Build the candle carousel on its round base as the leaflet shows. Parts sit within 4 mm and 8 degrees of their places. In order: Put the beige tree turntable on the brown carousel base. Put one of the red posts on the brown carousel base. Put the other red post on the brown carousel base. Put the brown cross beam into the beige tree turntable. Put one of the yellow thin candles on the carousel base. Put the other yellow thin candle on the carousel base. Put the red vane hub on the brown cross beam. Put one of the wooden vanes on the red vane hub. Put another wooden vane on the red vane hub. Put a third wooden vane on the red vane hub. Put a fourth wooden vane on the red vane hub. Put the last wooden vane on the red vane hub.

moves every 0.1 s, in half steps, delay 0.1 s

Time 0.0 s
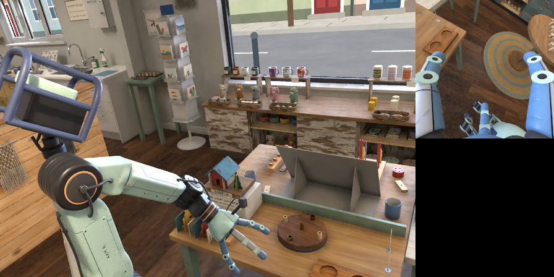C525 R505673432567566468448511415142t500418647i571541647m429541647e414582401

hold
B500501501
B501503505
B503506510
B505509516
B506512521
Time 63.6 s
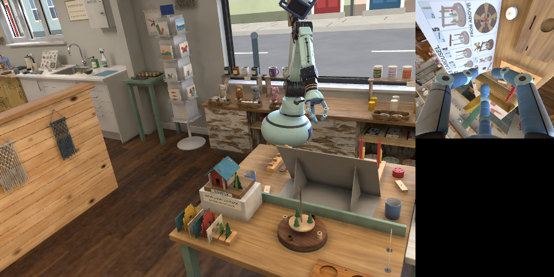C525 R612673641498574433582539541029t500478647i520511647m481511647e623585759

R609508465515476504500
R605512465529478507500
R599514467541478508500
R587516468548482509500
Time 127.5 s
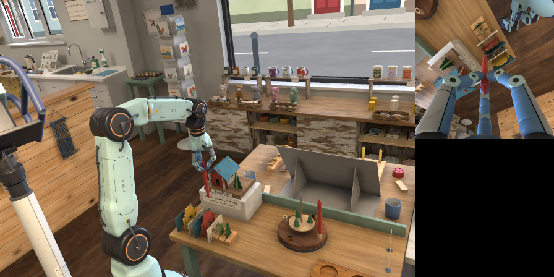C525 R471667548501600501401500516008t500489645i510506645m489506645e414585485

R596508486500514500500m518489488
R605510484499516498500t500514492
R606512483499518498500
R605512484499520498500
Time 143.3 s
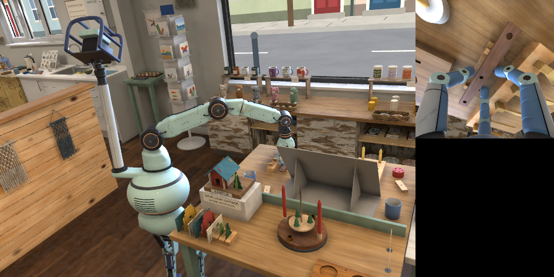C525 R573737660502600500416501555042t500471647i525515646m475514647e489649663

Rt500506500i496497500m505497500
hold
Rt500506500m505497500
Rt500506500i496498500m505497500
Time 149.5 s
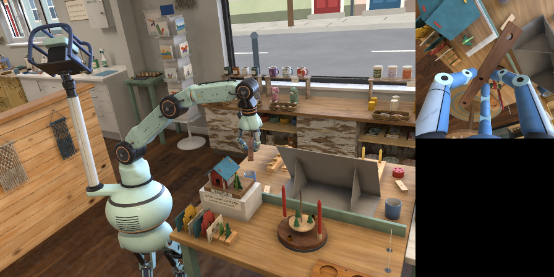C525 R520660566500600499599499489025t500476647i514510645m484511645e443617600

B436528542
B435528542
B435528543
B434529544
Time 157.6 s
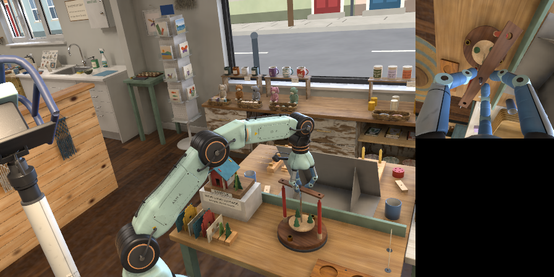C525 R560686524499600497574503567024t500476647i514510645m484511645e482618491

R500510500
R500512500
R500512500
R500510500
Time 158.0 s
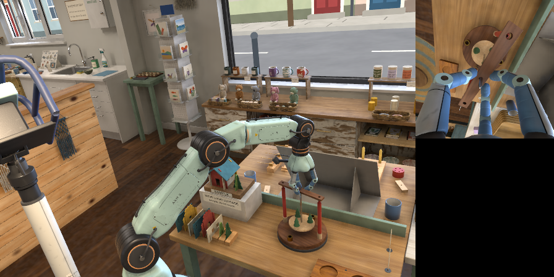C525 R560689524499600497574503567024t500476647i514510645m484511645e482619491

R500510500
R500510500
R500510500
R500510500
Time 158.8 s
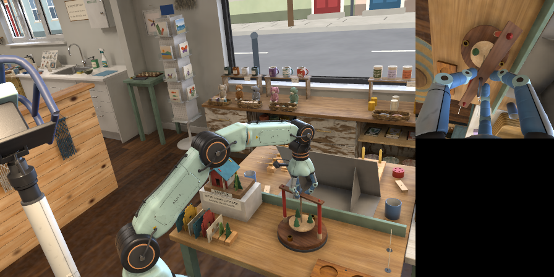C525 R560693524499600497574503567024t500476647i514510645m484511645e482619491

hold
Rt500503499i499498500m501499500
Rt500500499i500499500m501500500
Rt500498500i502501500m498501500
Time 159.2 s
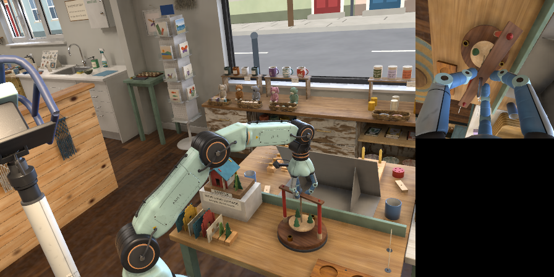C525 R560693524499600497574503567024t500476647i514511645m484511645e482619491

Rt500496500i504502500m496502500
Rt500496500i504502500m495502500
Rt500498500i505503500
Ri506502501m497501501
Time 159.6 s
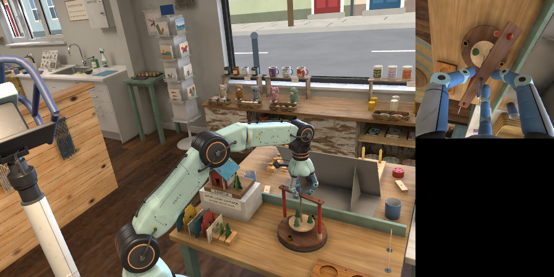C525 R560693524499600497574503567031t500472647i517512645m481513645e482619491

Ri505501501m497501501
Ri504500501
Rm498500501
hold
Ri501500500m499500500
hold
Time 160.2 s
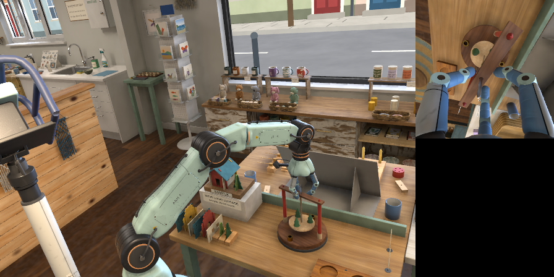C525 R560693524499600497574503567039t500472647i523514646m476514647e482619491

R500494500
R500480500
R500464500
R500450500
R498442501
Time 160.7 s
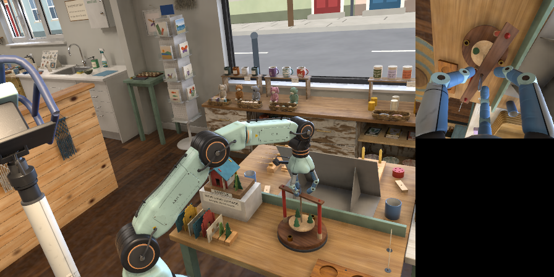C525 R560690524499600497574503567039t500472647i524514646m476514646e482619491

R498440501502500499500
R483442505504496498500t500505500i496498500m504498500
R456448513506492499500
R426456522510490498500t500505500i496498500
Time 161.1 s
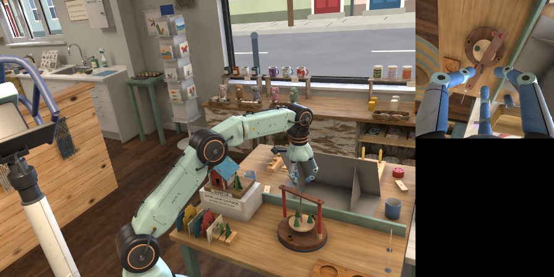C525 R559676525500600499574501568038t500473647i523513646m477514646e480616490

R406470529512486497500t500503499i497498499m502498499
R395484534513484494500t500505498i495497498m505497498
R393494534516482493500t500502499i498499499m502499499
R392498533517480495500t500503499i496498499m504498499
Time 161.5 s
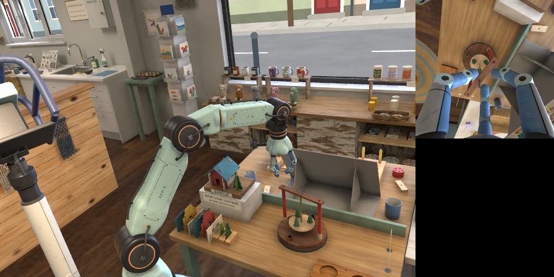C525 R540670531503600507566493575027t500479646i518511646m481511645e461600487

R392502533519480494500
R395506534518478492500
R393508534519478489500t500497502i504502502m497502502
R392510533519478489500
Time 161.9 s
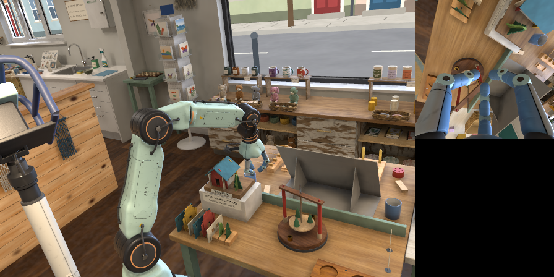C525 R516670538507597521553478582020t500481645i515509645m485509644e440589481

R392510533518478487500
R392512533518478487500t500499500
R394514532517480488500
R395514534517480488500
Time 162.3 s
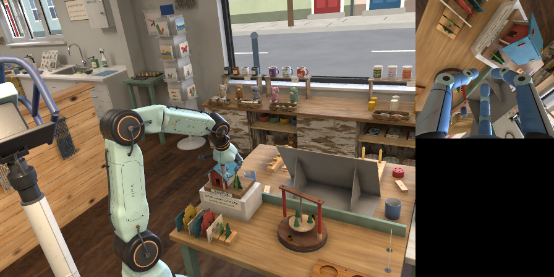C525 R493673546512592536536462585027t500478647i519511647m481511646e422584473

R395514534516482486500
R395516534514484487500
R396516533513484490500
R406514531511486491500
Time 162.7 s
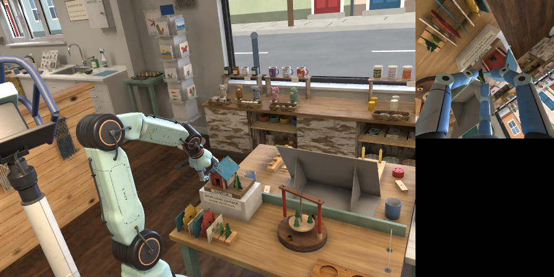C525 R469676554516586548520449584028t500478646i519511647m481511646e410582464

R420512527508490494500
R437508521505494496500
R458506514504496498500
R475502509
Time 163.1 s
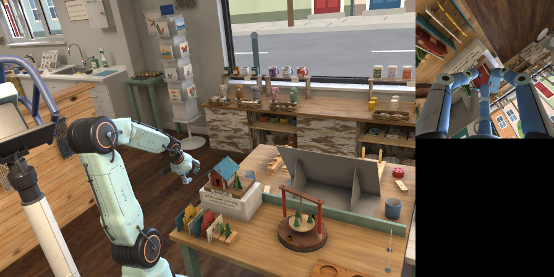C525 R452678559517582555511443582028t500478646i519511647m481511647e408582459

hold
hold
hold
B502501499
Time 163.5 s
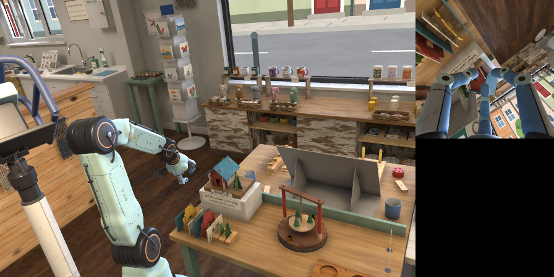C525 R449679560517581556510442581028t500478646i519511647m481511647e408582458

B508503494
B516507488
B525511481
B534514476
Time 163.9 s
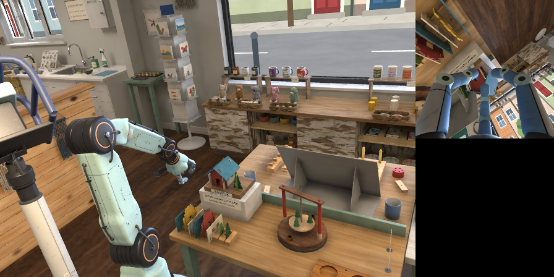C525 R448679561517581556512442581028t500478646i519511647m481511647e404582460

B541516470
R497502503499500498500 B547519466
B552521462
B557523458
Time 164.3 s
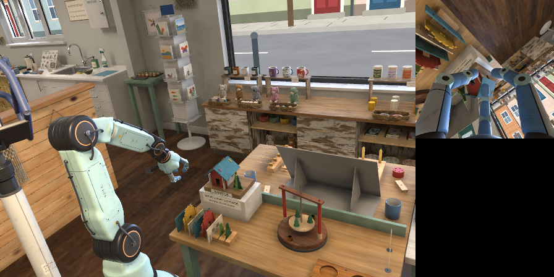C525 R440679566522581554518442580028t500478646i519511647m481511647e388582469

B560523455
B564524453
B565525453
B565525453
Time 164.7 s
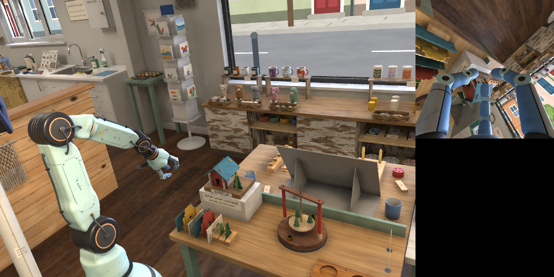C525 R431679574529581551527442577028t500478646i519511647m481511647e365582486

B563525454
B559523456
B556522458
B552520462
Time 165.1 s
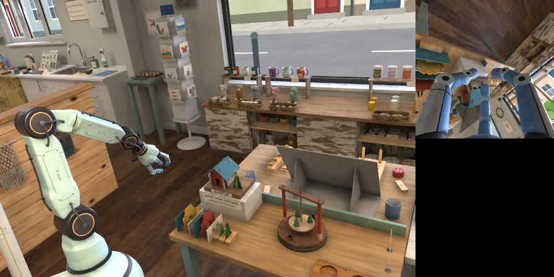C525 R419679587536581546539442572028t500478646i519511647m481511646e344582507

B546518467
B539516471
B531513476
B524510482
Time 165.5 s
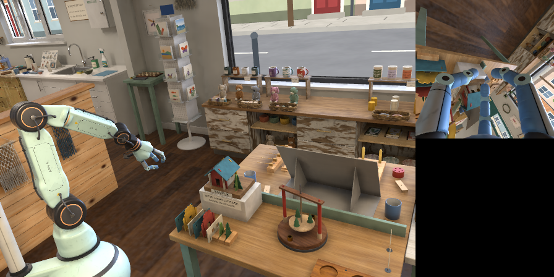C525 R413679596541581541546442567028t500478646i519511647m481511647e330582524

B516507489
B507503495
B504500497
B507496495
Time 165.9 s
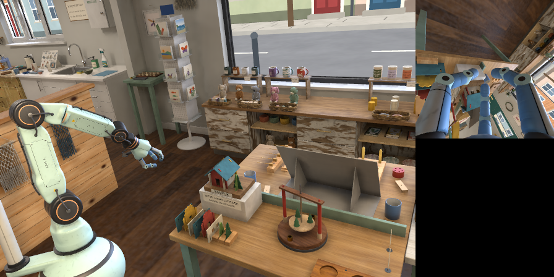C525 R411679600543581540549442566028t500478646i519511647m481511647e325582531

B515493492
B523490488
B530487484
R501502502500500500500 B535483480
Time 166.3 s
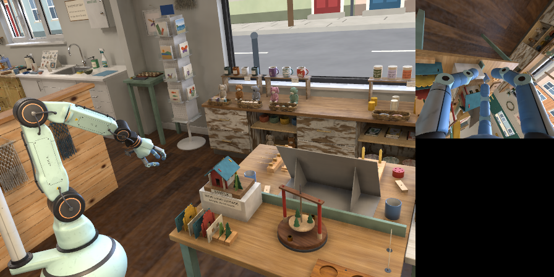C525 R415678603543581539550442564028t500478646i519511647m481511647e327582537

B541480477
B546478474
B550476471
B554474469
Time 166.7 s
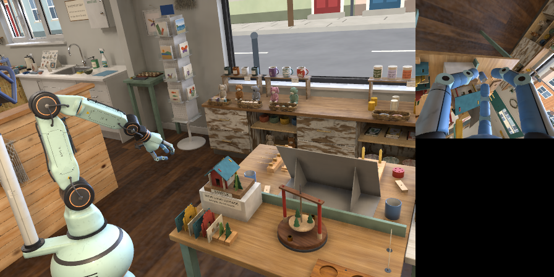C525 R425679615546581536555442561028t500478646i519511647m481511647e333582556

B557472468
B561470466
B562469464
B563469464
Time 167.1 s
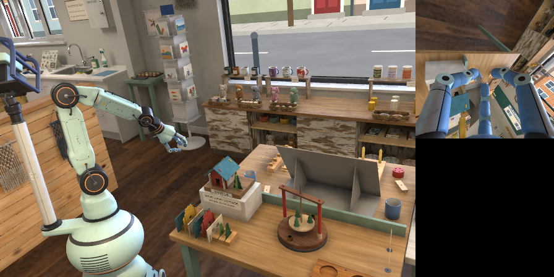C525 R438679630549581532560442556028t500478646i519511647m481511647e343582583

B564469464
B564469464
R501500502 B563469464
B560470465
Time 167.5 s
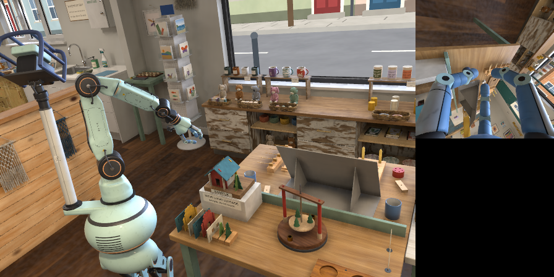C525 R460679650552581526566442548028t500478646i519511647m481511647e357582611

B558471467
B555472468
B551475471
B547478474
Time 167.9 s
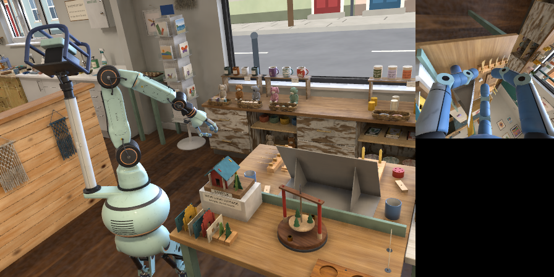C525 R478679662555581521570442542028t500478646i519511647m481511647e374582635

B542480476
B536483479
B530486483
B524489487
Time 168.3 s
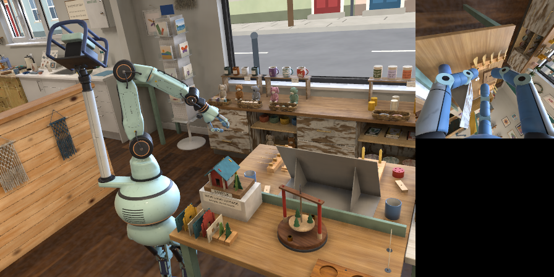C525 R495679672556581516574442536028t500478646i519511647m481511647e387582651

B517492491
B511495494
hold
hold
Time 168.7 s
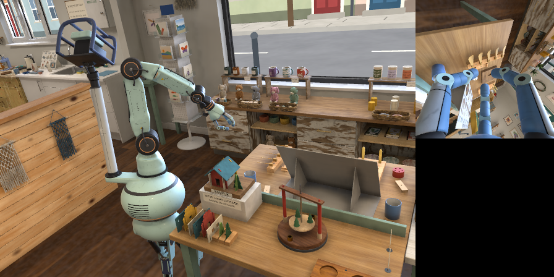C525 R502679676557581514575442533028t500478646i519511647m481511647e393582658

hold
hold
hold
hold
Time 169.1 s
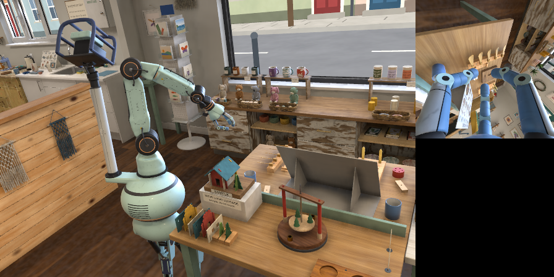C525 R502679675557581514575442533028t500478646i519511647m481511647e393582658

hold
hold
B501500499
B503502497
B506503493
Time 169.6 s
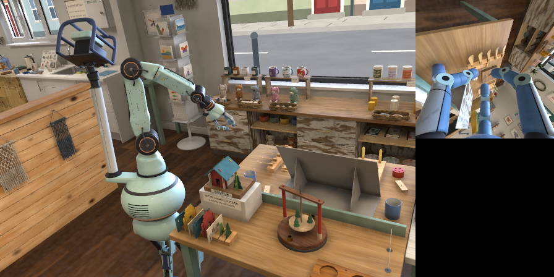C525 R502679675557581514575442533028t500478646i519511647m481511647e393582659

B510505489
B513506486
B516508483
B519509480
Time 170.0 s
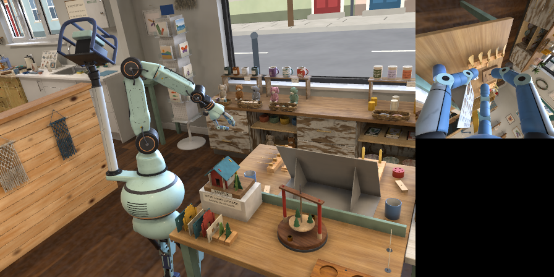C525 R502679676557581513576442531028t500478646i519511647m481511647e393582663

B523511476
B526512473
B529514470
B531515467
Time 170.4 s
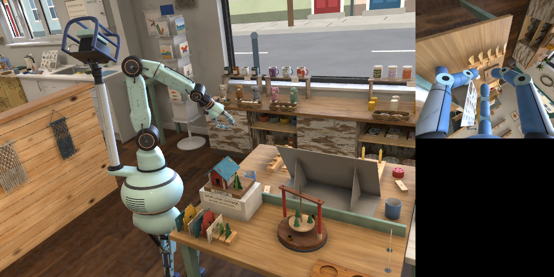C525 R502679679558581509578442525028t500478646i519511647m481511647e392582674

B535516464
B538517461
B540518458
B542519455
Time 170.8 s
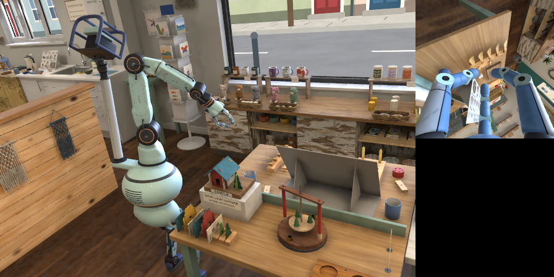C525 R502679684558581502580442517028t500478646i519511647m481511647e393582690

B545520452
B548521450
B550522448
B553523445
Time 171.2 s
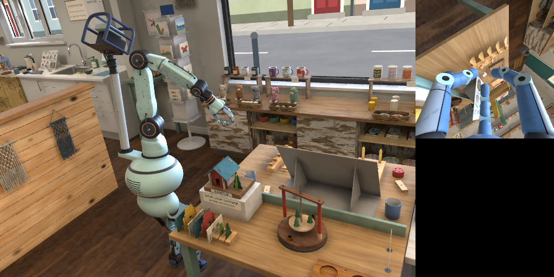C525 R504679689558581495581442507028t500478646i519511647m481511646e396582712

B555524443
B557525442
B558525439
B560526437
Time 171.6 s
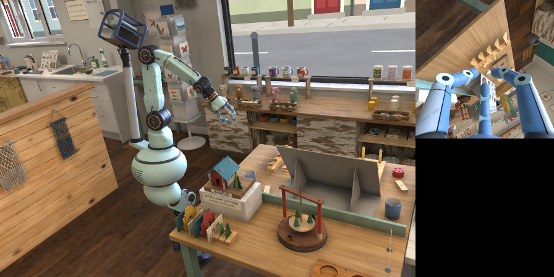C525 R507679696556581485581442493028t500478646i519511647m481511646e405582737

B563527435
B564527434
B565527432
B567528431
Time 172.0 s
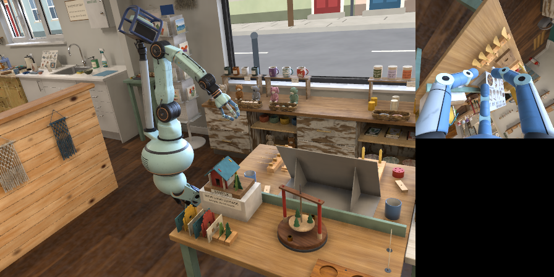C525 R512678704552581473578442476028t500478646i519511647m481511646e419582763

B568529430
B568529429
B569529429
B570529428
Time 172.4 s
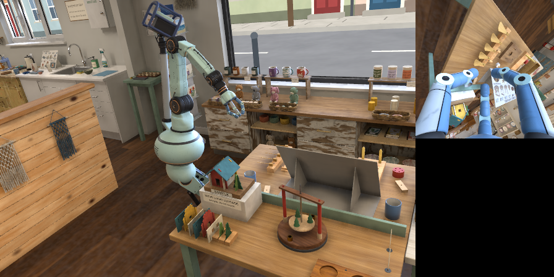C525 R518678710545581463571442460028t500478646i519511647m481511647e440582787

B570529428
B570529427
B570529427
B570529428
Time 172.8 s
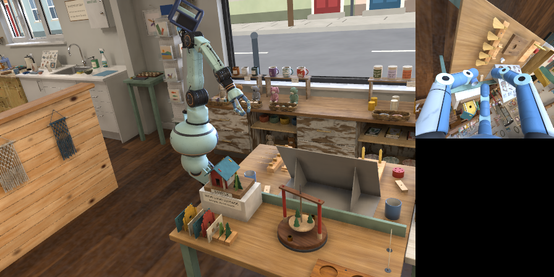C525 R526679714536581454560442445028t500478646i519511647m481511647e467582807

B569530428
B569530428
B569529428
B569529429
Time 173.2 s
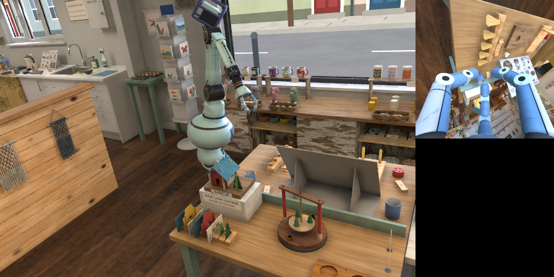C525 R535679717525581447547442433028t500478646i519511647m481511646e498582821

B567528431
B567528431
B565528432
B564527433
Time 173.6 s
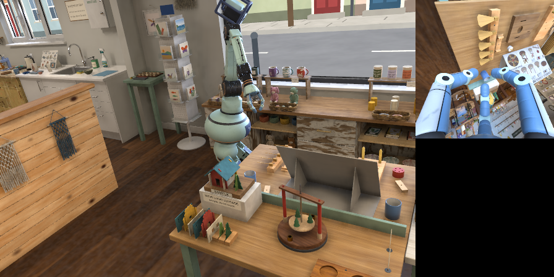C525 R544679718513581443532442425028t500478646i519511647m481511647e530582827

B562526436
B560526438
B559526439
B557525441
